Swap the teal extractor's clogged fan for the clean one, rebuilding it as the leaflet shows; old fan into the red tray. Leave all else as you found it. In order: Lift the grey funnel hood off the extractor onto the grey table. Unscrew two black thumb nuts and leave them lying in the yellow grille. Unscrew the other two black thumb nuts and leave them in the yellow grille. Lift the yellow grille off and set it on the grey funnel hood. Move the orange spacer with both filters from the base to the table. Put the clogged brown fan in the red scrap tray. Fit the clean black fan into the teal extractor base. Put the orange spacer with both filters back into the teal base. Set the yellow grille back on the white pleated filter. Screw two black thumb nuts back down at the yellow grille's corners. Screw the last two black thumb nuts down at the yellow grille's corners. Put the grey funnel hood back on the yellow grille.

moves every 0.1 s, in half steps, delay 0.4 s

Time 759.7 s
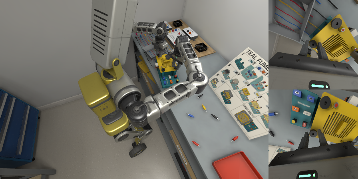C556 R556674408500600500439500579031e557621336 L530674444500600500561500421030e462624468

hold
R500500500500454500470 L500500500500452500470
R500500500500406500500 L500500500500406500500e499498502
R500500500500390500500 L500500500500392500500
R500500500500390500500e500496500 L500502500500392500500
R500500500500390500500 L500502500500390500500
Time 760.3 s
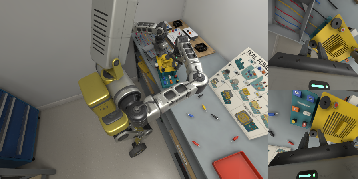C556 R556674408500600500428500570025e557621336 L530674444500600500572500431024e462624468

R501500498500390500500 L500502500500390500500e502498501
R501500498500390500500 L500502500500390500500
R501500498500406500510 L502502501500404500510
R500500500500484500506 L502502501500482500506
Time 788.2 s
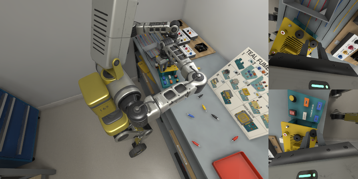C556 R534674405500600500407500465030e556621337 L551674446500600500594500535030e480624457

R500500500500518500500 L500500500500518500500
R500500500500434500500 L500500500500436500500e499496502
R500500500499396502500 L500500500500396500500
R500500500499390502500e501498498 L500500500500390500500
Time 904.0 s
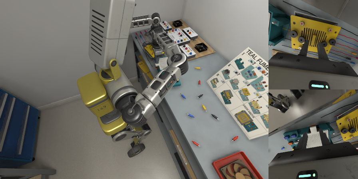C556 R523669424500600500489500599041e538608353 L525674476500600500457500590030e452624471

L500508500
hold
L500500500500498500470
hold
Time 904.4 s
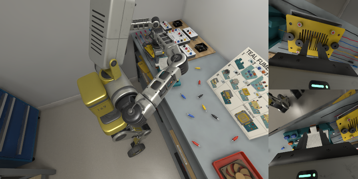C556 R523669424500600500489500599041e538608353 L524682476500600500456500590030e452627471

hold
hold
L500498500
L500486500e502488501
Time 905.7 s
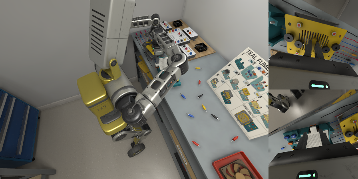C556 R523669424500600500489500599041e538608353 L524675476500600500455500589011e452624471

hold
R509498484500488500493 L502476492
R516496465500474500500 L507458483500502500500
R518492455500468500500 L518464455500510500500
R518492455499464502500 L527484429500516500500
R521494454499464502500 L533494414500518500500
R521494454500466500500 L534498410500518500500e541496486
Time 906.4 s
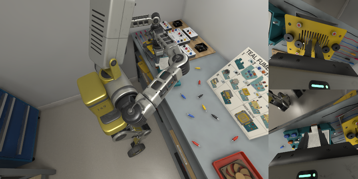C556 R525669420500600500479500598034e541608350 L525671474500600500456500590011e453622471

R519494453500466500500 L533500409500520500500e548492482
R519494453498464499500 L533500409500520500500e547492479
R519494453498464499500e520492458 L534498410500518500500
R519492453500466500500 L534498412500518500500
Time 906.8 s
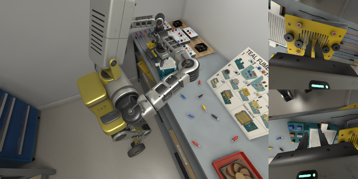C556 R529667410500600500454500589034e548607340 L532669456500600500468500595011e461621469

R519494453500466500500 L530498419500516500500
R521496454500466500500 L524502432498514499500
R520494456500464500500 L515508459498508499500
R518492455498464499500 L508516479
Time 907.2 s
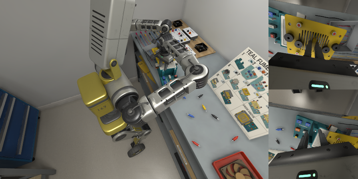C556 R533666400500600500432500573034e553605330 L539669437500600501482499598011e472620463

R518494457498468499500 L502512492500502500500
R516496463499472502500
R510498478499484502500
R502498492
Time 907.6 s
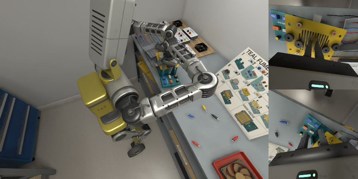C556 R537664389500600500414500552034e557606320 L542671426500600500488500599011e478621459

hold
hold
hold
hold
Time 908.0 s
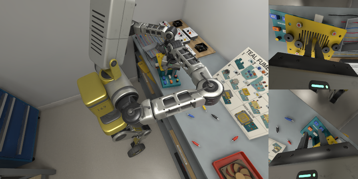C556 R540664384500600500408499540034e558607314 L542671426500600500489500599011e478622459

hold
L500504500500498500500
L500510500
L500516500
L500516500
L500516500
L500514500
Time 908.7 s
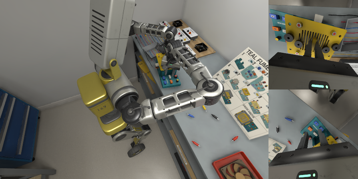C556 R539664384500600500409500540034e558607314 L542672426500600500489500599011e478622459

L500508500
hold
hold
L500502500500500500517
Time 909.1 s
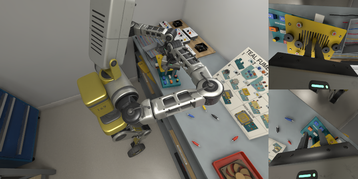C556 R539664384500600500409500540034e558607315 L542676426500600500489500599011e478624459

hold
hold
hold
L500492500
L500480500
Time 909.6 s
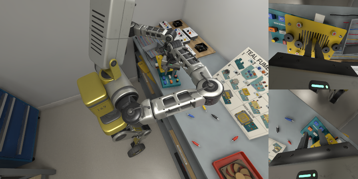C556 R539664384500600500409500540034e558607315 L543676426500600500489500599028e478624459

L500470500
L500468500
L500476500500526500500
L500488500500570500500
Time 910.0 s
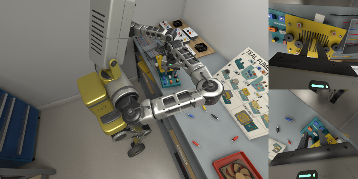C556 R539664384500600500409500540034e558607315 L543675426500600500489500599028e478623459

L500498500500598500500e502496499
L500502500500608500500
R501504511500492500500 L500500500500610500500
R504510530500480500500 L500500500500610500500
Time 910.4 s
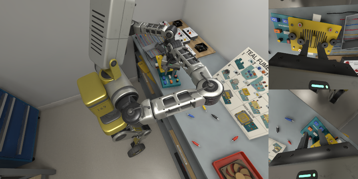C556 R539664384500600500409500540034e558607315 L542669426500600500513500599028e478622459

R506514547500470500500 L502500509501590498505e495494503
R506516553500464500500e487510550 L500504523500558500500e494494509
R506516555501462498500 L501502533500536500500
R507518558501462498500 L500504537500530500500
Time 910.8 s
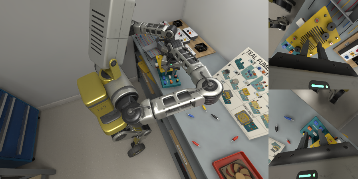C556 R540665387500600500406500534034e558608317 L543669426500600500582500558028e479622459

R508518554500464500500 L500504537502528501500
R505516549500468500500 L503504536502526501500
R503510536502476501500 L503502526500520500500
R502504517 L501500513500510500500
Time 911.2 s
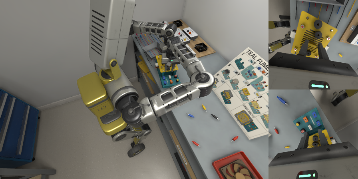C556 R542668399500600500400500506034e555611329 L543670432500600499597500526033e476621460

R501500502501498498500
R500500500
R500500500
hold
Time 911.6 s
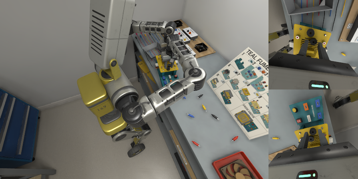C556 R542671407499600500401499489034e552613336 L543671438500600500599500511033e475622461

hold
hold
hold
R500508500 L501508498
R500514500 L501516498
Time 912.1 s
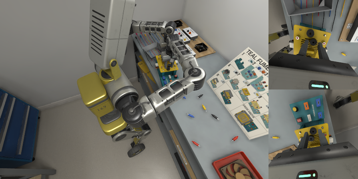C556 R543671407500600500401500489034e552613336 L543671438500600500599500511033e475622461

R501518498 L500518500
R501516498 L502516501
L500510500
R502504501 L500504500
hold
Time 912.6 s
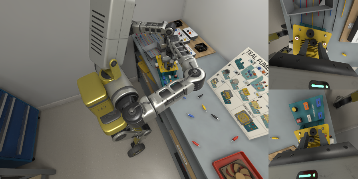C556 R543673407500600500401500489034e552615336 L543673438500600500599500511033e475623461

R500500500
R500500500500500500467 L500500500500500500467
hold
hold
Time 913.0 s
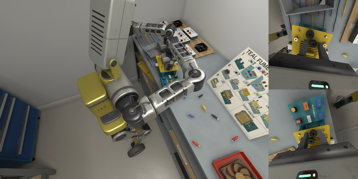C556 R543674407500600500401500489034e552615336 L543674438500600500599500511033e475624461

hold
L500498500
L501488502500496500500
L505480505500490500500
L507484506500480500500
R498498499 L508494508500470500500
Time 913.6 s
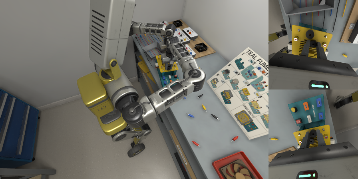C556 R543674407500600500401500489023e552615336 L543674438500600500599500511024e475624461

R496488499500496500500 L508500510500464500500
R496480499500490500500 L510500511500462500500
R494484500500478500500 L510500511500464500500
R492494500500468500500e500494500 L510500509500464500500e504494493
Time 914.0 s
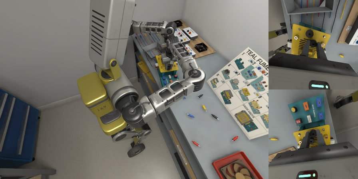C556 R543674407500600500401500489023e552615336 L544671439500600500597500522024e476623461

R490498499500464500500e500496500 L510500511500464500500
R490500497500464500500e500498500 L511500511500464500500
R488502497499464502500 L510502511500464500500
R490500499499464502500 L510500511500464500500
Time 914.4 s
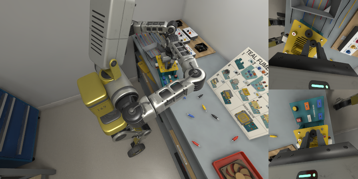C556 R542671407500600500403500477023e552614336 L546672441500600500587500549024e477622460

R490500499500464500500 L510498511500464500500
R488500497500464500500 L510500511500464500500
R488500497500464500500 L510500511501464498500
R490500499500464500500 L510500511501468498500
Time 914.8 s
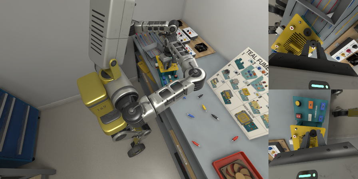C556 R539671406500600500413500451023e552614336 L549672443500600500570500571024e479622459

R488500499500464500500 L507500506500480500500
R488500499500464500500e501498498
R488500497500464500500e501496498
R490500499500468500500e501500498
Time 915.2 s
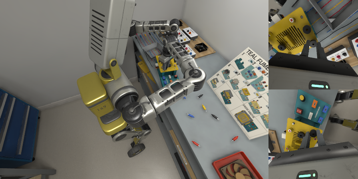C556 R537671406500600500430500429023e552615336 L551671446500600500548500588024e480622458

R494500500500480500500
R498500499
hold
hold
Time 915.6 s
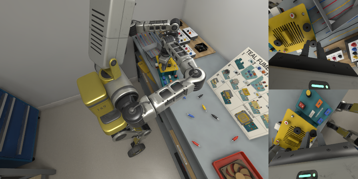C556 R534671406500600500452500412023e552615336 L552671446500600500543500590024e480622458

hold
hold
hold
R500504500 L500504500
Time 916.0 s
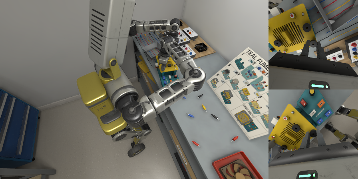C556 R534671406500600500457500410023e552615336 L552671446500600500543500590024e480622458

R500508500 L500508500
R500510500 L500510500
R502510501500508500500 L500510500500508500500
R502506501500546500500 L500506500500546500500
R500502500500588500500e498490499 L500502500500586500500
R500502500500606500500 L500502500500606500500e498494499
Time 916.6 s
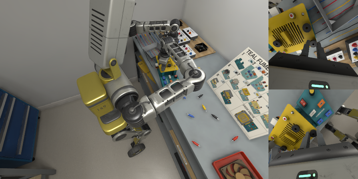C556 R534673406500600500457500410023e552616336 L552673446500600500543500590024e480623458

R502500501500608500500 L500502500500610500500
R502500501500610500500 L500502500500610500500
R502500501500610500500 L500502500500610500500
R502500501500610500500e498488501 L500502500500610500500
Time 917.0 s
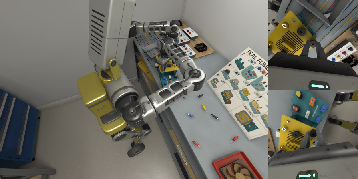C556 R534673406500600500416500446023e552614336 L551673446500600500584500555023e480623458

R502500501500596500510 L500502500500594500510
R502502501500518500507 L500502500500518500507e498496499
R502502501500434500500 L500502500500436500500
R500502500500398500500 L502500501500398500500
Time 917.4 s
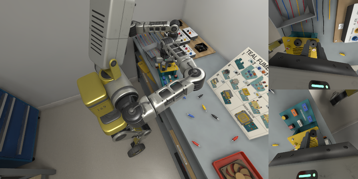C556 R534674405500600500403500525023e552613336 L551674446500600500597500474023e480623458

R499500502500392500500e500506500 L500502500500390500500e500498500
R500502500500390500500 L500500500500390500500
R500502500500390500500 L499500502500390500500
R500502500500390500500e499504502 L499502502500390500500
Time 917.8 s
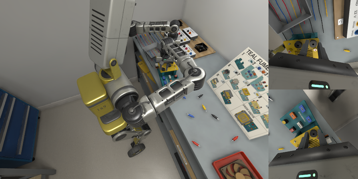C556 R534674406500600500400500499030e552614336 L551674446500600500600500500030e480623458

R499500502500404500470 L500502500500404500470
R498500499500482500500 L500500500500482500500e502494499
R500500500501566498500 L500500500500566500500
R500500500500604500500 L500500500500604500500
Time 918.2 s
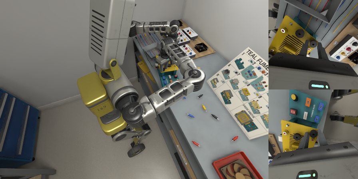C556 R534674406500600500433500426030e552616336 L551674447500600500567500574030e480624458

R500500500500610500500 L500500500500610500500
R500500500500610500500e498488499 L500500500500610500500e501496502
R500500500500610500500 L500500500500610500500
R500500500500610500500 L500500500500610500500
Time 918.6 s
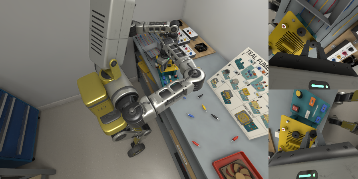C556 R534674406500600500416500446024e552615336 L551674447500600500584500554024e480623458

R502500501500594500510 L500500500500594500510
R502500501500518500507e501496498 L498500499500518500507
R500500500500436500500 L498500499500436500500
R498500499500396500500e500504500 L500500500500396500500e500496500
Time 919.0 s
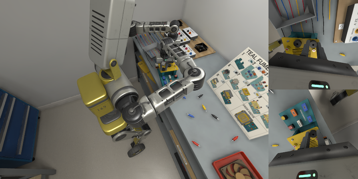C556 R534674406500600500403500526024e552614336 L551674447500600500597500474024e480623458

R500500500500390500500 L500500500500390500500
R500500500500390500500 L502498501500390500500
R500500500500390500500e502508499 L500500500500390500500
R500500500500390500500 L500502500500390500500
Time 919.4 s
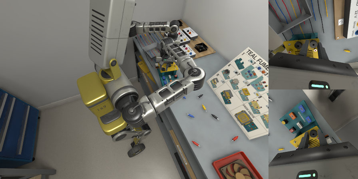C556 R534674406500600500400500499031e552614336 L551675446500600500600500501031e480623458

R500500500500406500470 L500500500500406500470
R500502500500482500500e501500498 L500500500499482502500
R500500500500564500500 L500500500500564500500e500496500
R500500500500604500500 L500500500500604500500
